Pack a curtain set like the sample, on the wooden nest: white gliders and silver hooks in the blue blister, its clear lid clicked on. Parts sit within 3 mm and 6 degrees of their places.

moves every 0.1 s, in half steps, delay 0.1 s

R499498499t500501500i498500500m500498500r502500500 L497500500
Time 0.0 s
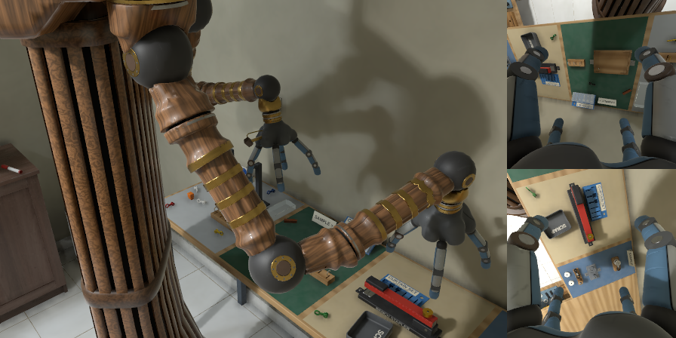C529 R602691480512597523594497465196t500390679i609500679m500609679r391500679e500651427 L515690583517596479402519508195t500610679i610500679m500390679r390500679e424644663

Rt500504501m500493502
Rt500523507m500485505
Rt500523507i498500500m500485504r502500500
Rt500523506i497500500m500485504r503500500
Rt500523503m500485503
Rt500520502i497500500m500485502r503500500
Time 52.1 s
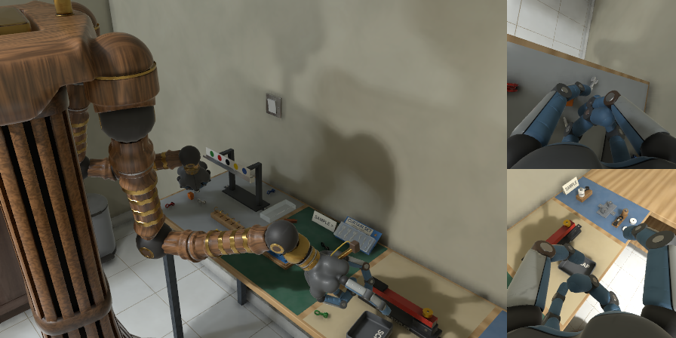C529 R559725476574567488442553438000t500470666i587500679m500474613r412500679e419711528 L430760686497580560477441578000t500481649i515500679m500524610r485500679e329705634

L498520511t500493493
L498516506t500493492
L501508503t500493491
L500502500
L498500499
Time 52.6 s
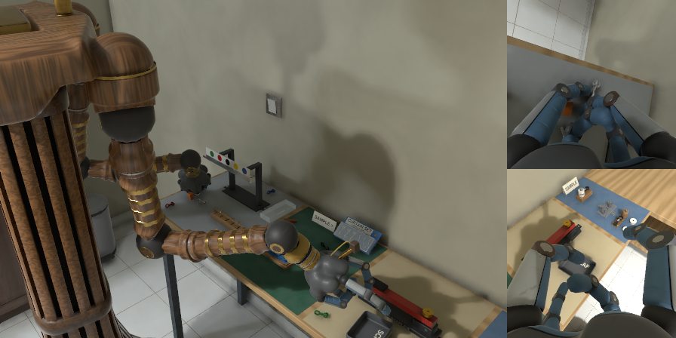C529 R559725476574567488442553438000t500470666i587500679m500474613r412500679e419711528 L430764688497580560477441578000t500481648i515500679m500523611r485500679e329706633

Lt500493491
hold
Li493500498r508500497
Lt500493492
Lt500493493i492500498r508500498
Li491500496r507500498
Li490500495r509500497
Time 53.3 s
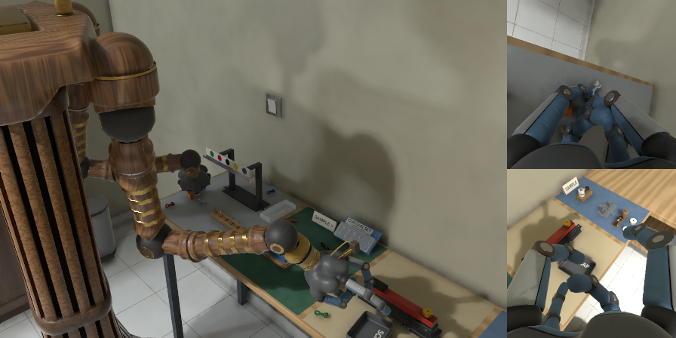C529 R559725476574567488442553438000t500470666i587500679m500474613r412500679e419711528 L430764688497580560477441578000t500481649i510500678m500523611r490500678e329706633

Lt500493491i487500492r511500494
Lr513500492
Li487499492
Lt500493491
hold
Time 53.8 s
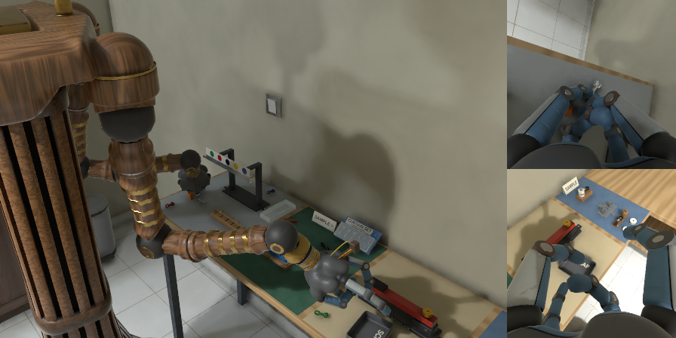C529 R559725476574567488442553438000t500470666i587500679m500474613r412500679e419711528 L430764688497580560477441578000t500481648i509500678m500523611r491500678e329706633

hold
L499492497
L503484492500502500500
L515472476496506502500
L530462457494512506500
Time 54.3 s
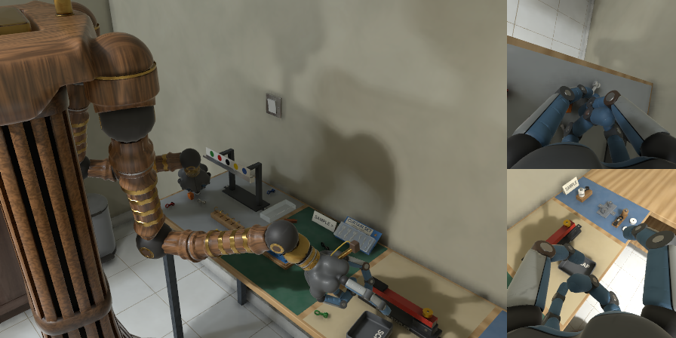C529 R559725476574567488442553438000t500470666i587500679m500474613r412500679e419711528 L432761685498581559479442579000t500481648i509499678m500523611r491500678e330706633

L545458436490518508500
L552460426489520510500
L533476452494514506500
L510492485
hold
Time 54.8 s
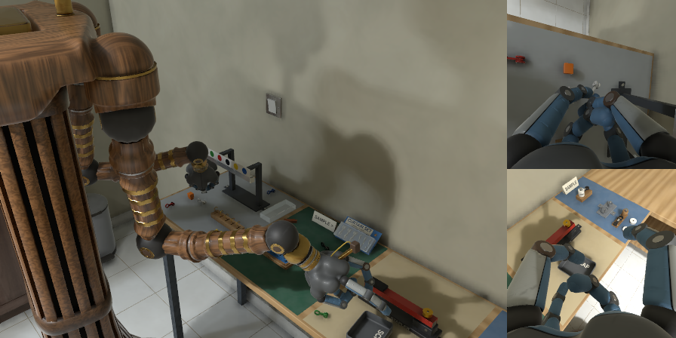C529 R559725475573567488442553438000t500470666i587500679m500474613r412500679e419711528 L441753672501584554494446584000t500481648i509499678m500524610r491500678e338709631

hold
hold
hold
L527482462495510504500e529506495
L553468425490522508500
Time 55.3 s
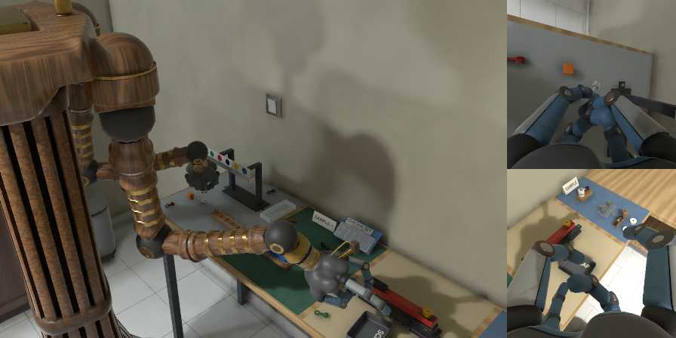C529 R559725476574567488442553438000t500470666i587500679m500474613r412500679e419710528 L443752669501585552496448585000t500481648i509499678m500523611r491500678e340709630

L564468411489526510500
L564474411489526510500
L564480408488526507500
L563482410490526505500
L563482412490528505500
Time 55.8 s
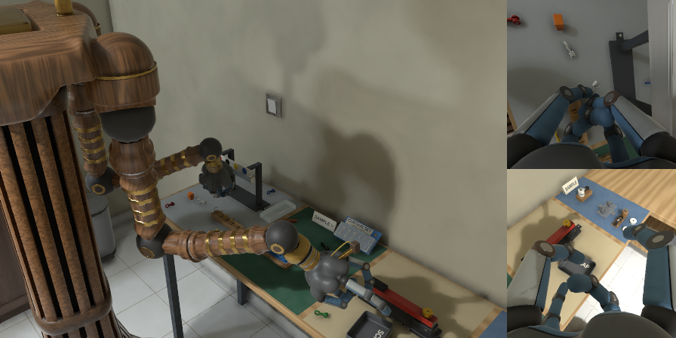C529 R559725475573567488442553438000t500470666i587500679m500474613r412500679e419710528 L462745644506591542523458588000t500481648i509499678m500524610r491500678e358713617

L564482411490528505500
L563484410490526505500
L564484411491526503500
L563486412492528502500
L561492413490528501500
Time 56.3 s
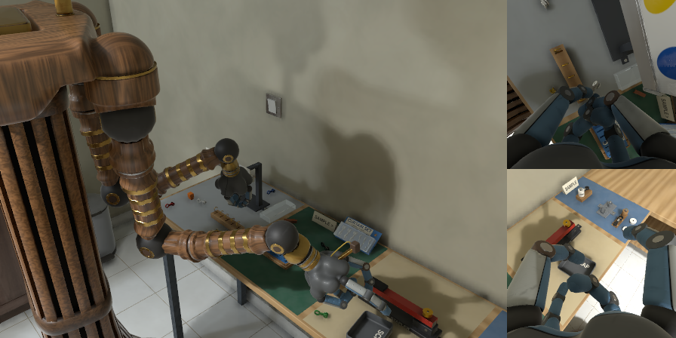C529 R559725475573567488442553438000t500470666i587500679m500474613r412500679e418710528 L480742618511594531547468582000t500481648i509499678m500524611r491500678e375713599

L562504414490528501500e548488440
L562516414492528502500e544486443
L561526413492530502500e539486451
L556530420491528499500e532486461
L545534434492522497500
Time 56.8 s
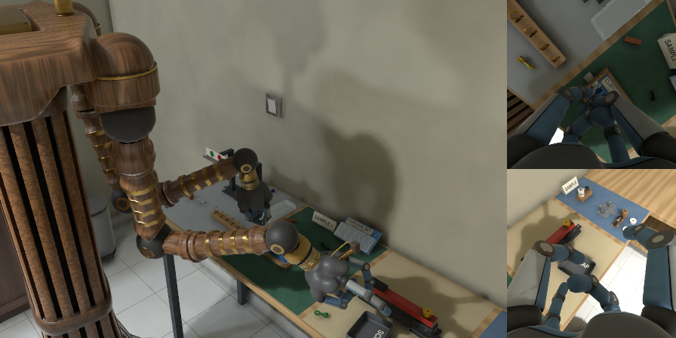C529 R559725475573567488442553438000t500470666i587500679m500474613r412500679e418710528 L498747594515597519569476568000t500481648i509499678m500524610r491500678e388709584

L532536454495516497500
L515532476
L500524496
L496512502498500499500
hold
